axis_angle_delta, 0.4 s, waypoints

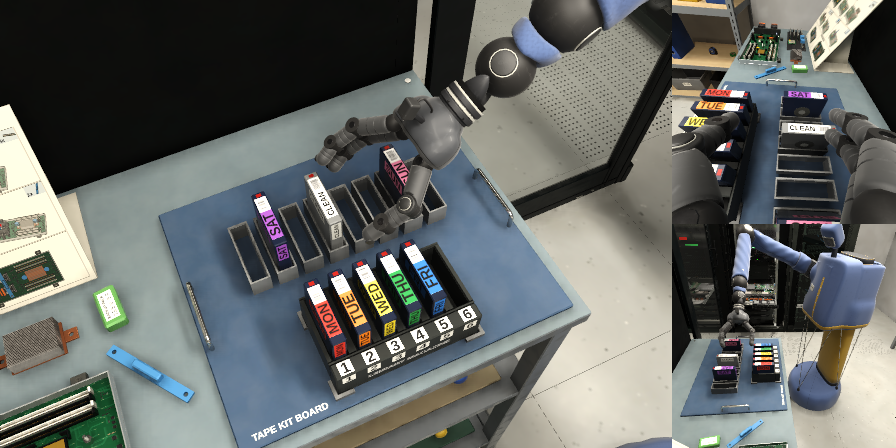R 754 354 169, 19 82 -55, 97 -22 0, 118, tips 0 -71 176, 15 69 178, -15 69 178. Base. Camera 322 666 900, 46 -30 -84, -60 -80 -4

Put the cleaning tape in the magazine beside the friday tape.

position: 5.6 1.1 -1.5; rotation: 0.36 -0.67 -0.65 0.4; gripper: 11.9; thumb: 0.0 0.0 0.0; index: 0.0 0.0 0.0; middle: 0.0 0.0 0.0
base: 0.0 0.0 0.0
